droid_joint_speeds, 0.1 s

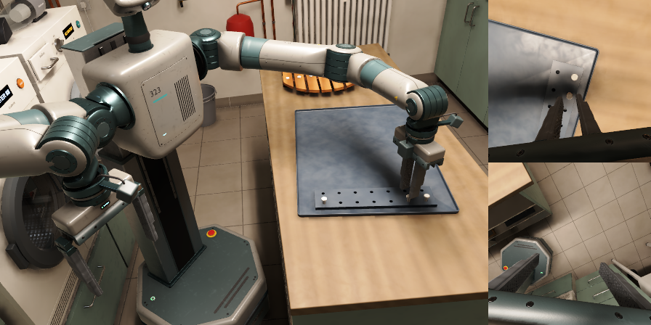R joints -4 112 17 124 -65 87 -142, 403 -452 242, 0 0 -100, 0 -100 0, 128. L joints 83 21 -78 63 -100 96 92, 758 168 60, -1 0 -100, 79 -62 -1, 28. Torso joints 671. Base. Camera 901 -672 791, -51 62 -60, 82 56 -12

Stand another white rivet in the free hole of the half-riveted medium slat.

[0.00, 0.00, 0.00, -0.01, 0.00, 0.00, -0.01, 0.00, 0.00, -0.01, 0.00, 0.00, 0.00, 0.00, 0.01, 0.78, 0.000, 0.000, 0.000, 0.00]
